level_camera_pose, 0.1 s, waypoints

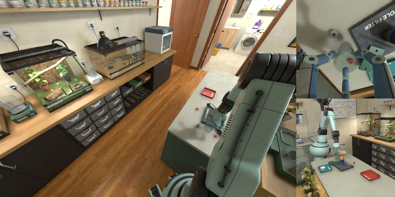R 472 637 402, -1 100 0, 100 1 -6, 53, tips 0 -34 146, 31 17 147, -29 17 146. Base. Camera 739, 0 69 72, 100 0 0
R618659350499600500600501494053t500500500i500500500m500500500 B500500500

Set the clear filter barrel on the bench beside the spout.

R618664350499600500600501493039t500511497i486491495m512492495
